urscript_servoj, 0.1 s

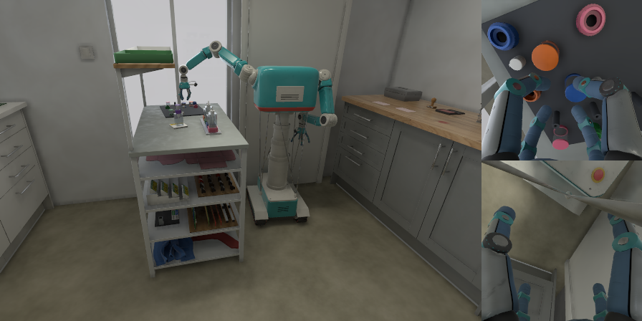R joints -34 7 -26 122 -6 -87 28, 131 -214 580, -1 0 -100, 98 -21 -1, 126, tips 0 -73 123, 72 0 123, 0 72 123, -72 0 123. L joints 121 62 131 82 43 56 127, 241 726 923, 0 0 -100, -75 -67 0, 41, tips 0 27 123, 27 0 123, 0 -27 123, -27 0 123. Torso joints 389. Base. Camera -1876 575 1356, 90 -13 -42, -13 -99 2
servoj([-0.5888, 0.1234, -0.4511, 2.1265, -0.1075, -1.5134, 0.4931]) # right
rq_move(0) # right
set_thumb([0.000, -0.073, 0.123]) # right
set_index([0.072, 0.000, 0.123]) # right
set_middle([0.000, 0.072, 0.123]) # right
set_ring([-0.072, 0.000, 0.123]) # right
servoj([2.1047, 1.0842, 2.2857, 1.4352, 0.7520, 0.9750, 2.2180]) # left
rq_move(172) # left
set_thumb([0.000, 0.027, 0.123]) # left
set_index([0.027, 0.000, 0.123]) # left
set_middle([0.000, -0.027, 0.123]) # left
set_ring([-0.027, 0.000, 0.123]) # left
set_torso([0.389])
set_base([0.000, 0.000, 0.0000])

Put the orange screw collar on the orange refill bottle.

servoj([-0.5887, 0.1234, -0.4510, 2.1238, -0.1078, -1.5112, 0.4936]) # right
servoj([1.9772, 1.0939, 2.4076, 1.2602, 0.7345, 1.0233, 2.2447]) # left
set_thumb([0.000, 0.028, 0.123]) # left
set_base([0.000, 0.000, 0.0002])
